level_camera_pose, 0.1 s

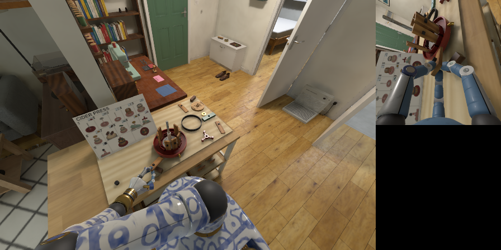R -205 742 315, 32 39 86, -15 92 -36, 10, tips 0 -13 147, 10 7 146, -10 7 146. Base. Camera 855, 0 75 66, 100 0 0
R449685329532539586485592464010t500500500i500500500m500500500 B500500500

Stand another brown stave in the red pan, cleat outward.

R449681330532542585471590466000t500513493i498491497m503492497
